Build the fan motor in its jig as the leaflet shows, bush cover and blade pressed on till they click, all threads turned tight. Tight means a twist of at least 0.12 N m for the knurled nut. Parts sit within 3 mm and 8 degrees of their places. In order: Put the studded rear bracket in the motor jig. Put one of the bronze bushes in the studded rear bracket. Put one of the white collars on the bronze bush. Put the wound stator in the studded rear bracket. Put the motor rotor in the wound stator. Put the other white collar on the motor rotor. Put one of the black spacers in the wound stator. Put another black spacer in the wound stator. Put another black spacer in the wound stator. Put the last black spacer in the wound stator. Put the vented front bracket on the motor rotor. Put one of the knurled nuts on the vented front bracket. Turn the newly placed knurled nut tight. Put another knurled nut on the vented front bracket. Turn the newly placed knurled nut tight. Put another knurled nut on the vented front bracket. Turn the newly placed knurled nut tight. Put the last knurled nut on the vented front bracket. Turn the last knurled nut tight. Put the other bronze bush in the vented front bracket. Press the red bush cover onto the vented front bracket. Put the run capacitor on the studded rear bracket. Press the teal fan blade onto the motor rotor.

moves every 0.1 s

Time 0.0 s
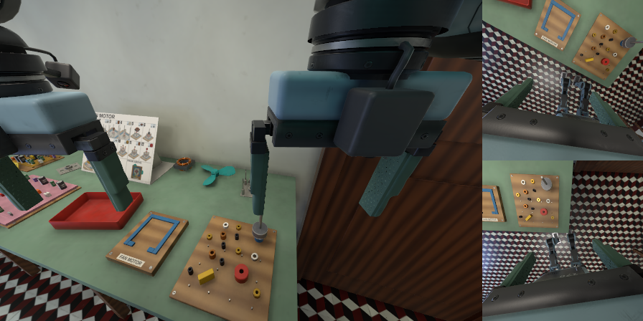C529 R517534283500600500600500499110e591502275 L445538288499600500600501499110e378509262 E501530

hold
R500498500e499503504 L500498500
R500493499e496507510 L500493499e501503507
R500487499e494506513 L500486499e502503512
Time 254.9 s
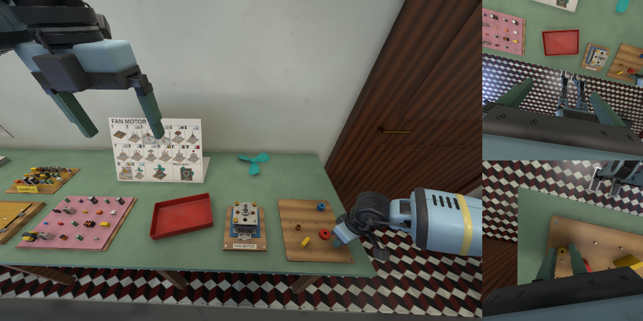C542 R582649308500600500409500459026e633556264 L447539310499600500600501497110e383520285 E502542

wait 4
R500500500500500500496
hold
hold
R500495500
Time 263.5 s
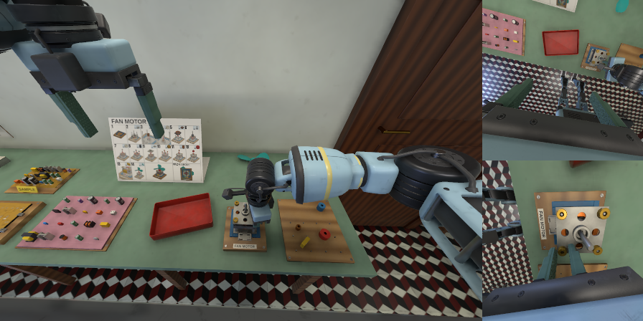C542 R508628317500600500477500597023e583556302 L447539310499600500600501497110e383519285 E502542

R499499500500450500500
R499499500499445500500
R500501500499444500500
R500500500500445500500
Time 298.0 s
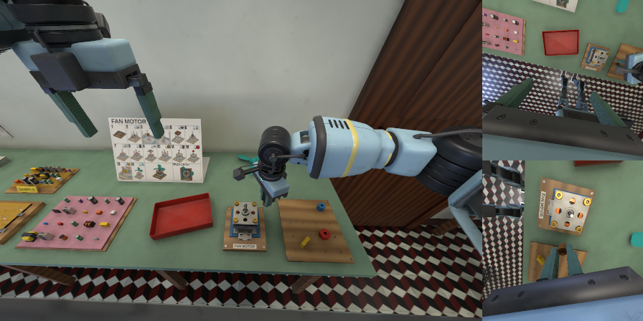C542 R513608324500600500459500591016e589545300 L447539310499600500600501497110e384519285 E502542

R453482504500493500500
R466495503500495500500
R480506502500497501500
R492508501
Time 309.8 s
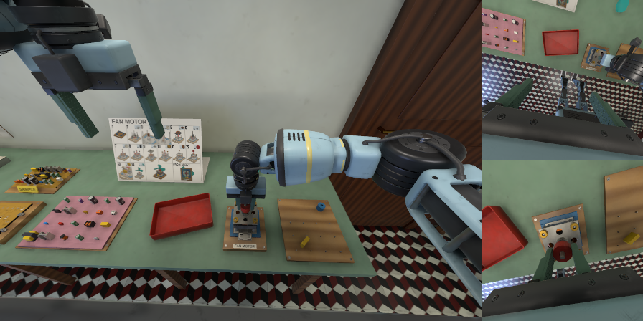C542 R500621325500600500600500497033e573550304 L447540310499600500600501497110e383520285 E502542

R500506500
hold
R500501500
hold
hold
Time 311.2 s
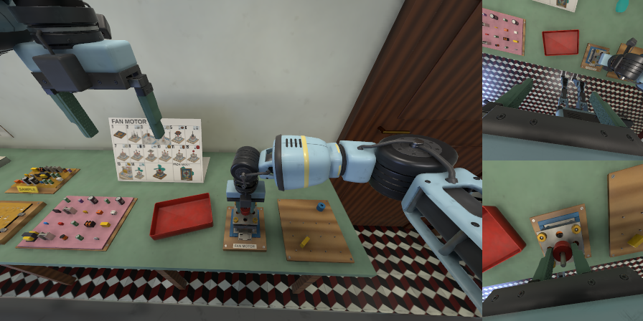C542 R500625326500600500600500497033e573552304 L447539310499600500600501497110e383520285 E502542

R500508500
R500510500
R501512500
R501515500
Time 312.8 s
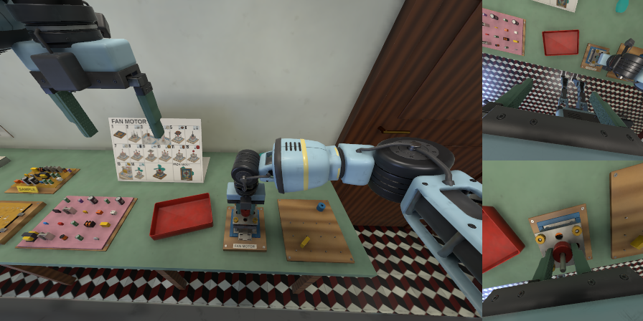C542 R500627325500600501600500497033e573553304 L447539310499600500600501497110e383520285 E502542

hold
hold
R500498500499499500511
hold
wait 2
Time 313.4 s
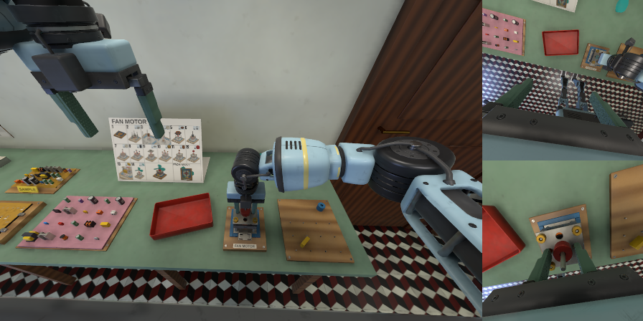C542 R500627326500600500600500498044e573553304 L447539310499600500600501497110e383520285 E502542

R500487500
R500462500e503475501
R507453498500510500500
R519467493500526500500
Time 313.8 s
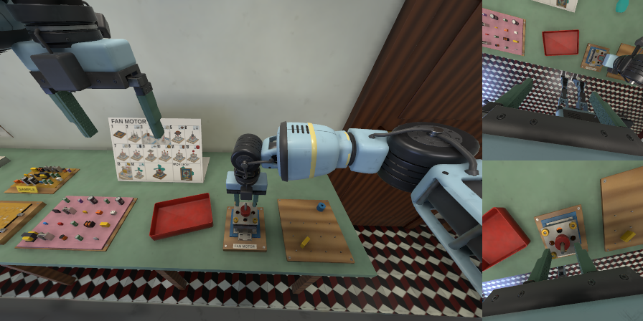C542 R502613325500600500600500492044e575545304 L447539310499600500600501497110e384519285 E502542

R529487489500539500503
R534501488500544500500
R535509489500546500500
R534513488500547500500
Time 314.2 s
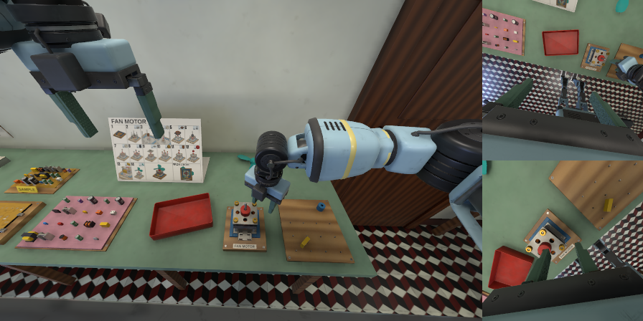C542 R515612320500600500575501434047e589543300 L447539310499600500600501497110e383520285 E502542

R533515488500547500500e530504487
R534517488500546500500e529504486
R534519488500546500500
R534521487499547500500
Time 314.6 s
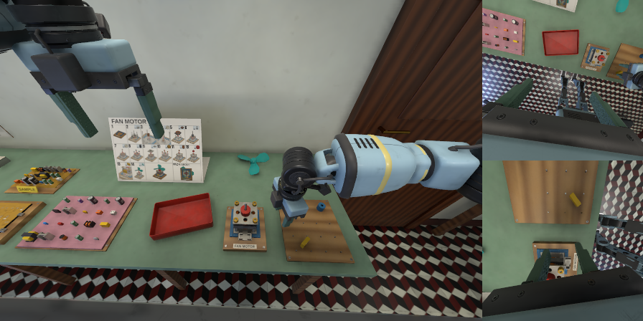C542 R531619315500600501514501401047e603546294 L447539310499600500600501497110e383520285 E502542

R534522488500547500500
R534526488500547499500
R532529488500544499500e523514480
R529530489500539500500e520513481
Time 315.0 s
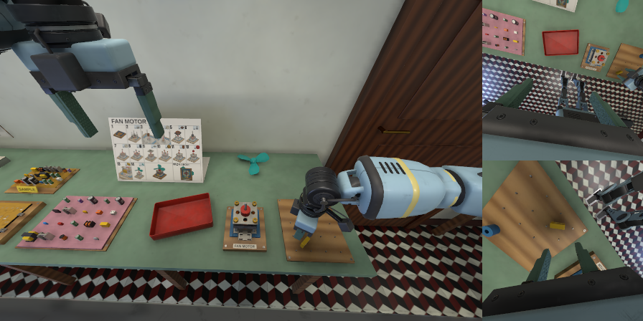C542 R545630310500600500446500416047e615552285 L447539310499600500600501497110e383520285 E502542

R521527492500529500500
R512522496500517500500
R505513499501507500500
R501507499500502500500
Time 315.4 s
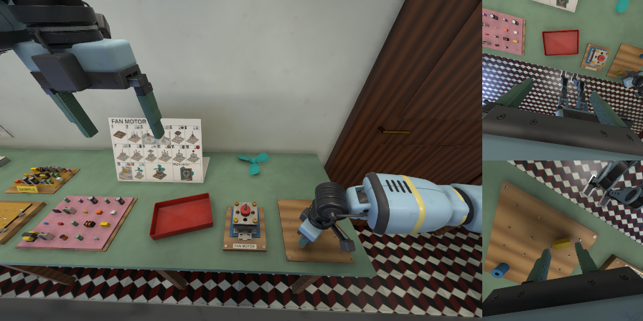C542 R552640308500600500424500435047e619557281 L447539310499600500600501497110e383520285 E502542

hold
hold
hold
R501503500
R501507500
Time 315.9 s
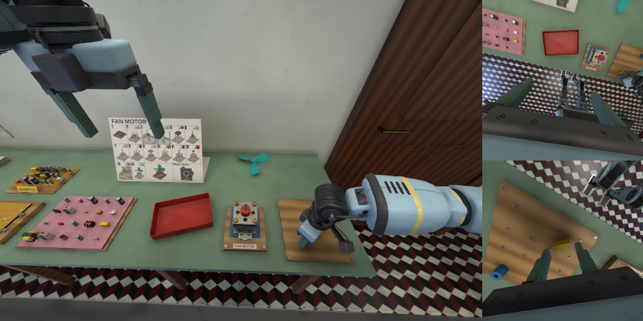C542 R552641308500600500423500436047e619558281 L447539310499600500600501497110e383520285 E502542

R501511499
R500512500500499500500
R500509500
R500505500
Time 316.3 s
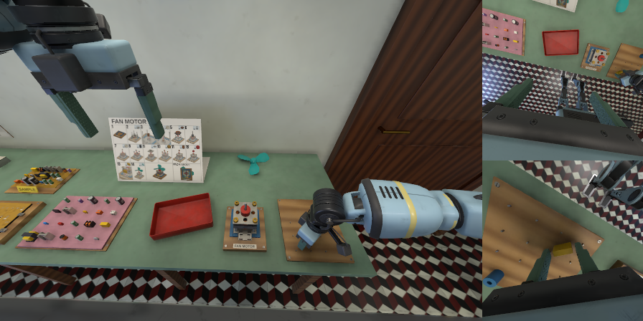C542 R552645308500600500424500435047e618560281 L447539310499600500600501497110e383520285 E502542

hold
hold
R499500500500500500484
hold
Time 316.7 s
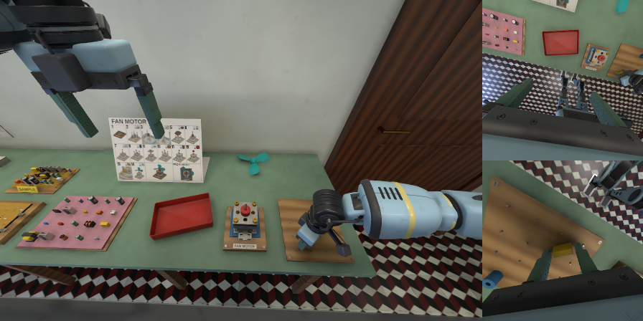C542 R552646308500600500424500435039e618560281 L447539310499600500600501497110e383520285 E502542

R500500500
hold
hold
R500500500500500500495
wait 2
R500495500
R498489500500498500500
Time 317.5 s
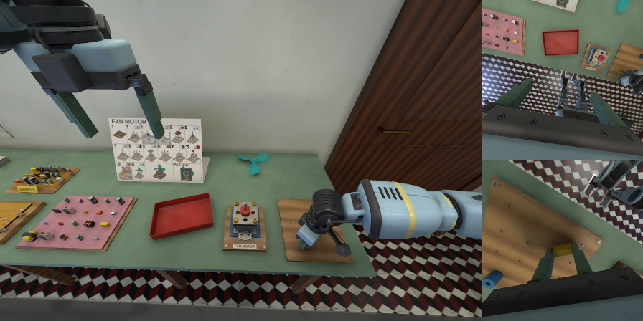C542 R552645308500600500424500435035e618560281 L447539310499600500600501497110e383520285 E502542

R489477501499486499500
R479467501498472499500e486480516
R471466502498461499500e478478521
R466472501497455498500e471482524
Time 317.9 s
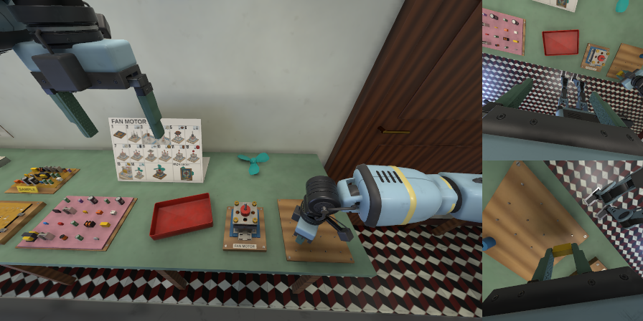C542 R544633308501600499454500411035e613553287 L447539310499600500600501497110e383520285 E502542

R465478502497453497500e467486525
R465481503498452497500e465488523
R465483503499452498500e465488520
R464485503499452498500
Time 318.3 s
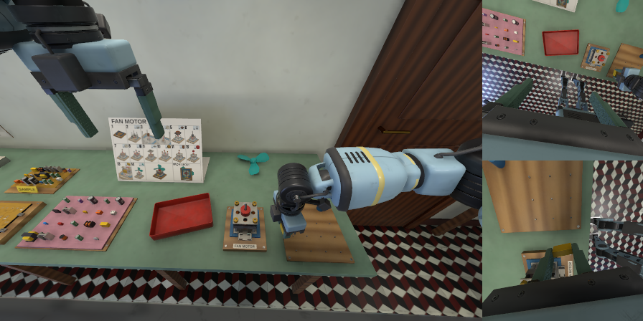C542 R528624309507600499525498403035e598547297 L447539310499600500600501497110e383519285 E502542

R464489503500452497500
R465490504501452497500
R464493504501452497500
R464498503501453498500
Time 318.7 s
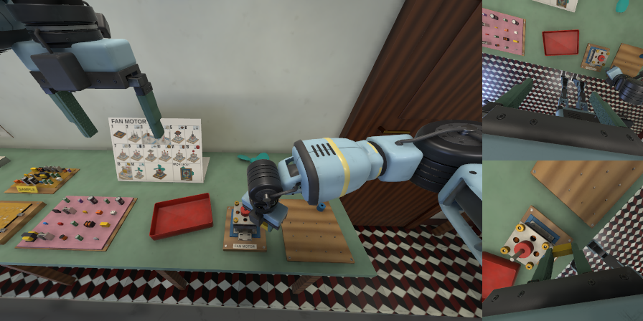C542 R512619310510599507583495445035e581544303 L447539310499600500600501497110e384519285 E502542

R466509503502455498500e468501506
R470522503502461499500e471507505
R482532502501476499500
R495536500
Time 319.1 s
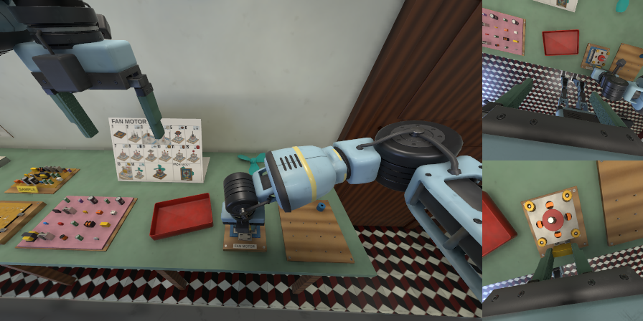C542 R500628311507599513600493496035e569547305 L447540310499600500600501497110e384520285 E502542

R500527501
R501518500500500501500
R500510500
R500504500
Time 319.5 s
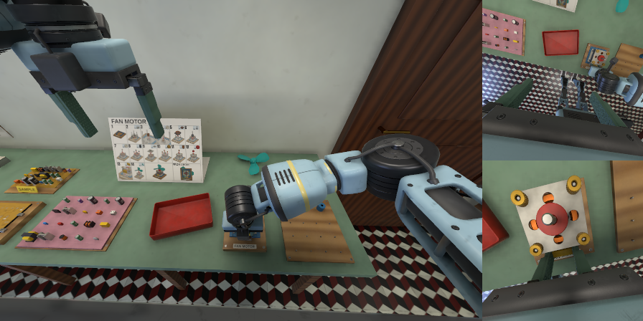C542 R500637311506599514600494497035e568553305 L447539310499600500600501497110e383519285 E502542

hold
hold
hold
R501503499
R501505499
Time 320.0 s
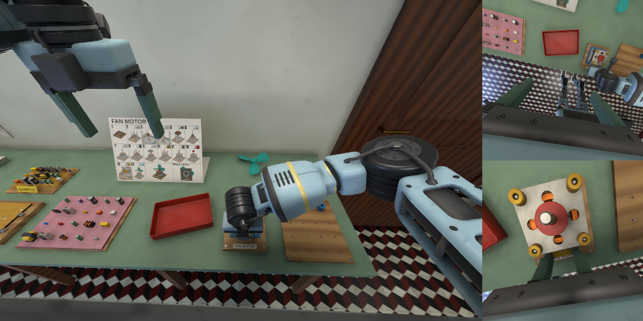C542 R500638311506599514600494497035e568553305 L447539310499600500600501497110e383520285 E502542

R500505499
R500504499
R499503499
R498501499
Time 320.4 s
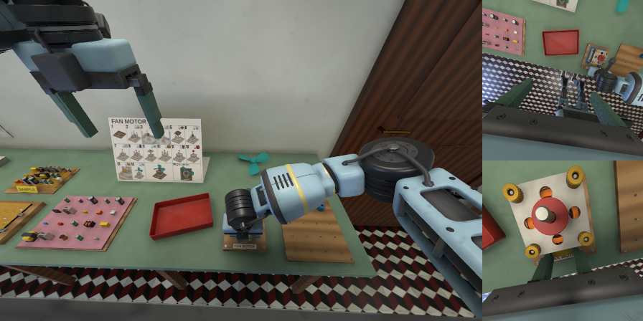C542 R500639311506599514600494497035e568554305 L447539310499600500600501497110e383520285 E502542

R498502499
R500503499
R500502499500500500500
hold
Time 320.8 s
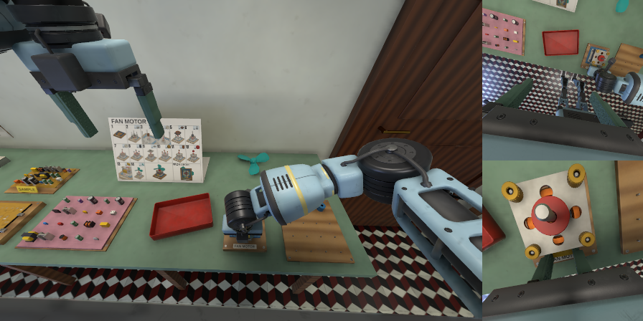C542 R500640311506599514600494497035e567555305 L447539310499600500600501497110e383520285 E502542

hold
R500501500496500502500
R501502500492500504500
R501503501491500505500
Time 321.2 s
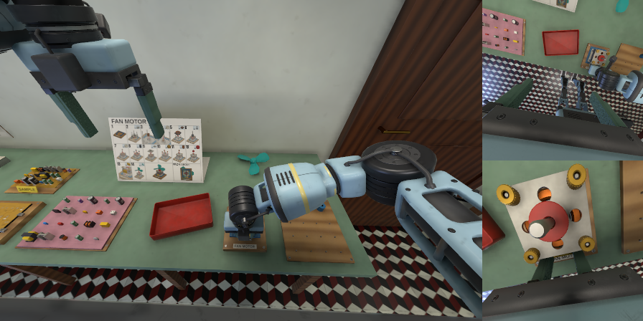C542 R500641311503600507600498497035e569556304 L447539310499600500600501497110e383520285 E502542

R501503501491500504500
R501503500
R500504500
R500504500500500500500
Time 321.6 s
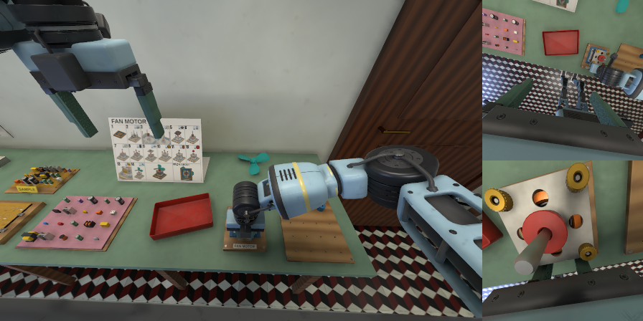C542 R500642311500600501600500497035e572558304 L447539310499600500600501497110e383519285 E502542

hold
hold
R500501500500500500510
R500501500500500500508
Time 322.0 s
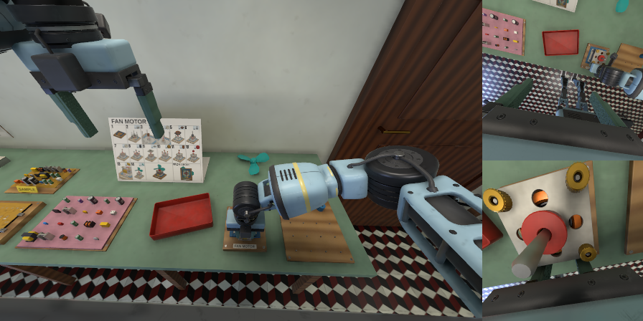C542 R500642311499600500600501497044e572558304 L447539310499600500600501497110e383520285 E502542

hold
hold
R500493500
R500481500
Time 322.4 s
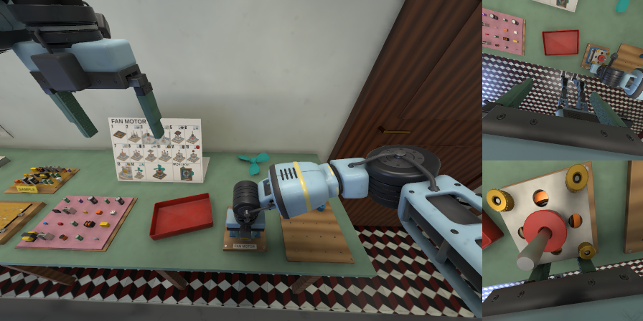C542 R500640311500600500600500497043e572558304 L447539310499600500600501497110e383520285 E502542

R500467501
R500457500
R503452503500503500500
R508451509500508499500
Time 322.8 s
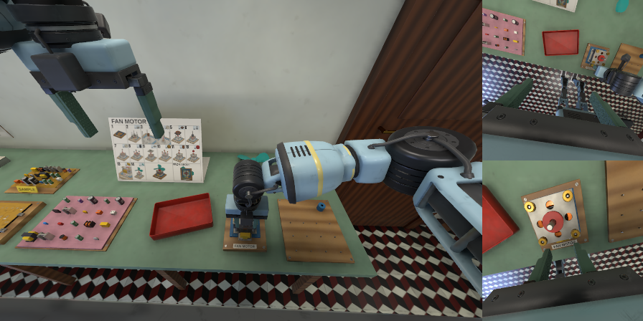C542 R501621312500600501600500494043e575548304 L447539310499600500600501497110e384520285 E502542

R517457519500517499505
R527470529499526500500e522481493
R534484536499533500500
R536496540500536500500
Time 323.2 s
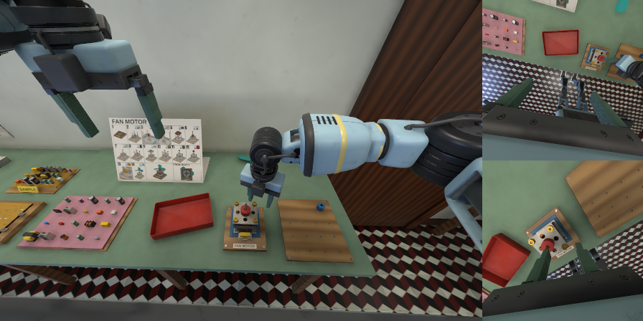C542 R513610326500600500589500454048e584540302 L447540310499600500600501497110e383520285 E502542

R537507540500536500500
R537511540500536500500
R536515539501536500500
R535519538501535499500
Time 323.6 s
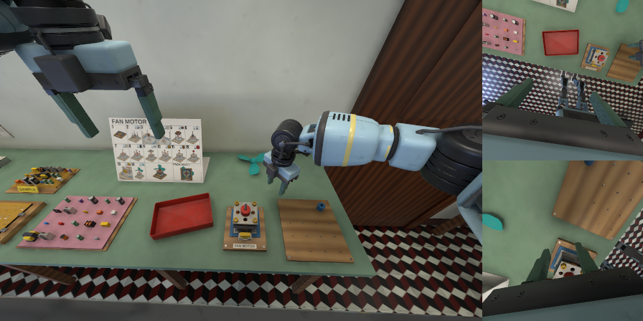C542 R529615344500600500551500414048e591544300 L447540310499600500600501497110e383520285 E502542

R534522537500533499500
R533525537500533500500
R532528535501532500500
R531531533501530499500
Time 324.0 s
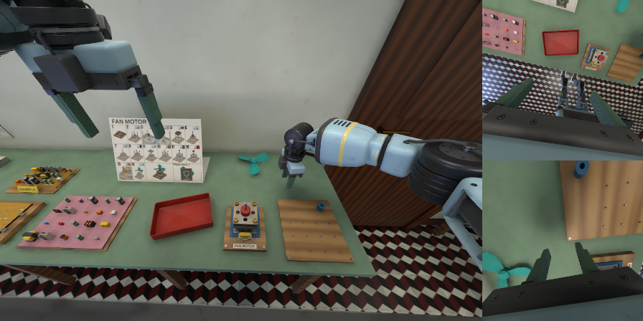C542 R544627360500600500503500400048e590551300 L447540310499600500600501497110e383520285 E502542

R527533529501526499500
R520534523501520500500
R511527514501512500500
R504513505
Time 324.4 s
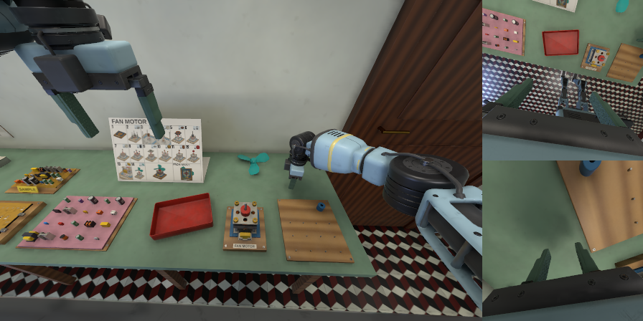C542 R552639368500600500477500403048e583561301 L447540310499600500600501497110e383520285 E502542

hold
R499500500500500500500
hold
hold
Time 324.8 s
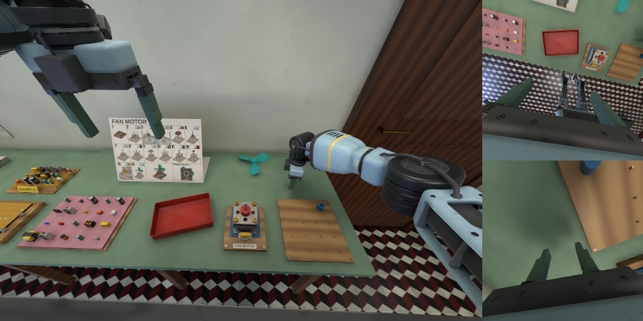C542 R551639368500600500477500403048e582561301 L447540310499600500600501497110e383520285 E502542

B504501503
B515501512
B530502524
B544504534
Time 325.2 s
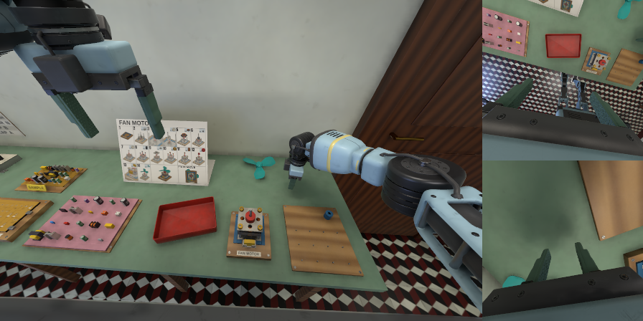C541 R551639369500600500477500403048e583561299 L447539310499600501600501497110e384520286 E502542

B552506540
B555506543
B552505541
B544504535
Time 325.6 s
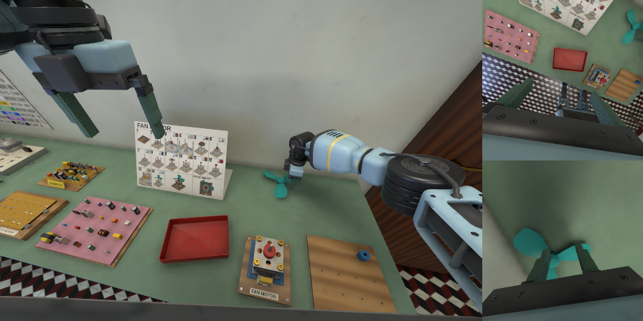C542 R551639368500600500477500403048e583561297 L447540310499600500600501497110e385520284 E502542

B531503525
B516502513
hold
R501497496501500500500
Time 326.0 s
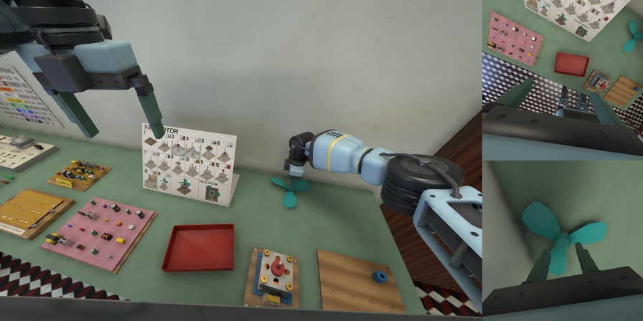C542 R551639368500600500477500403048e582561301 L447540310499600500600501497110e384520285 E502542

R501498498
hold
hold
hold
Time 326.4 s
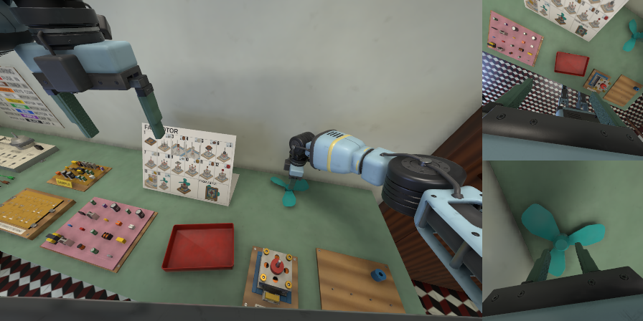C542 R552639368500600500477500403048e582561301 L447540310499600500600501497110e383520285 E502542

hold
hold
hold
R500502501
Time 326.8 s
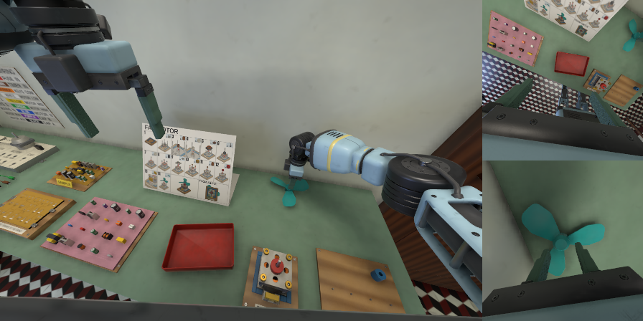C542 R551639368500600500477500403048e582561301 L447540310499600500600501497110e383520285 E502542

R498509502
R497517503
R498518502
R499514501
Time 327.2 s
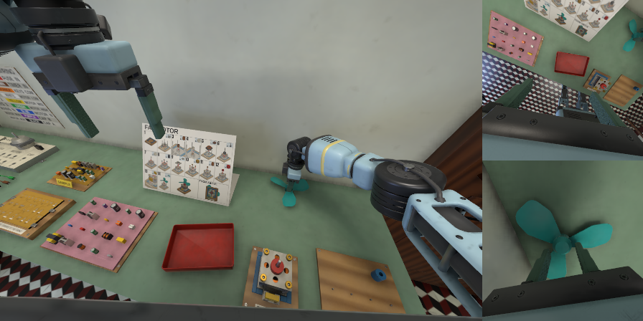C542 R551646369500600500477500403048e578565302 L447540310499600500600501497110e383520285 E502542

R500509500
R500505500
hold
R500501500
R500500500500500500483
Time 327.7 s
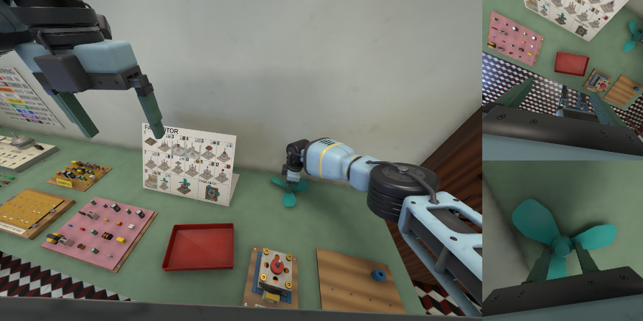C542 R551648369500600500477500403048e577567301 L447540310499600500600501497110e383520285 E502542

hold
hold
hold
hold
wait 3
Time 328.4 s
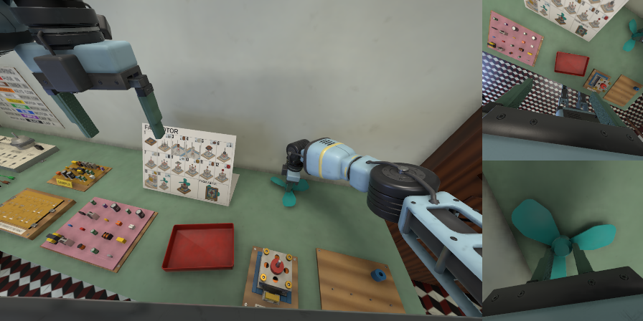C542 R551648369500600500477500403037e577567301 L447540310499600500600501497110e383520285 E502542

R500496500500500500490
R499489499500499500500
R493475493500492500500
R485462486500484500500
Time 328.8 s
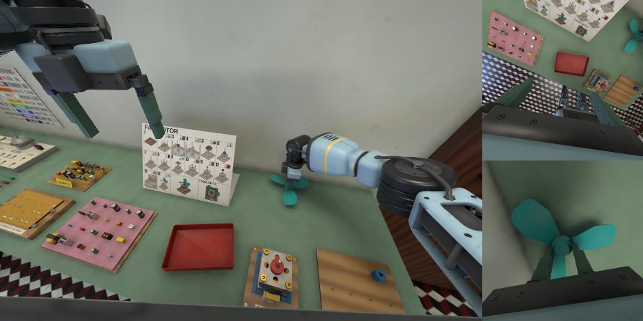C542 R548640367500600500485500401037e581563301 L447540310499600500600501497110e383520285 E502542

R477458479500476500500
R471460474499470500500
R467462471499467500500
R466463470499465501500
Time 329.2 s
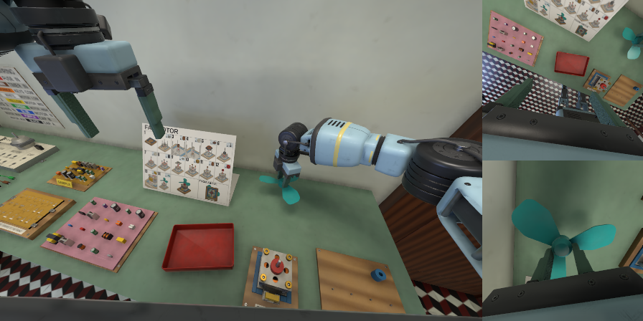C542 R536623355500600501530500405037e588551301 L447540310499600500600501497110e383520285 E502542

R465465469499464501500
R465467469499463500500
R464469468499462500500
R463471467499462500500e488481503
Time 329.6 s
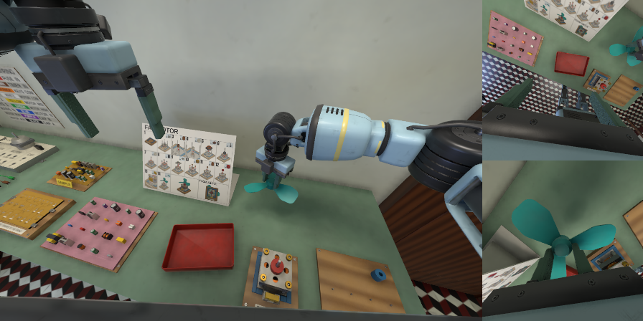C542 R520608341500600500577500437037e587543301 L447540310499600500600501497110e383520285 E502542

R462473466499461500500
R462478466500461500500
R466490469500465500500
R473502475499472500500
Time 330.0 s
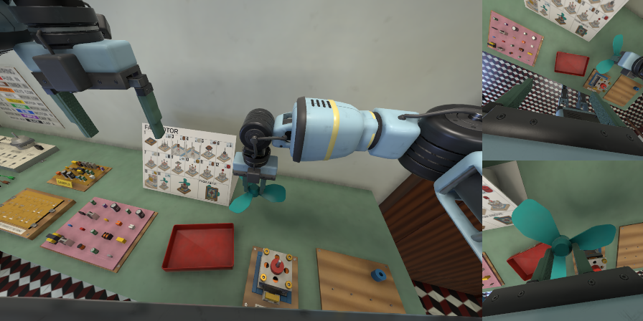C542 R505601327501600500599499487037e579538303 L447539310499600500600501497110e384520285 E502542

R484504486499484501500
hold
hold
R501500500500500500500
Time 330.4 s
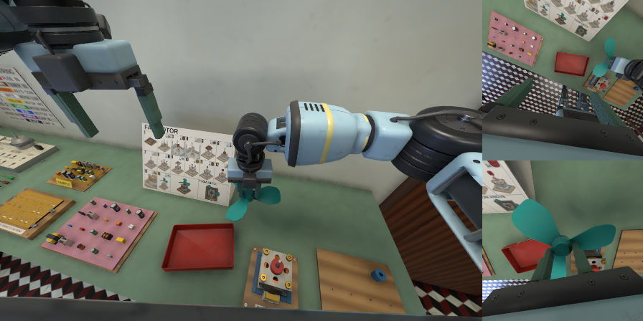C542 R502602324500600500600500496037e577539303 L447539310499600500600501497110e383520285 E502542

R500500500 B499500499
B491500493
B477499483
B463499471
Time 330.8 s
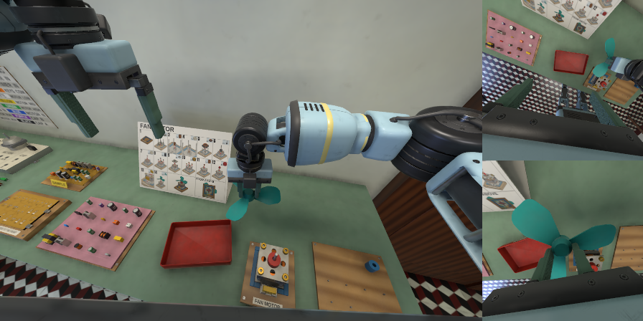C542 R502602324500600499600500496037e576539305 L447540310499600499600501497110e383519284 E502542

B452500463
B445500459
B445500458
B452500462
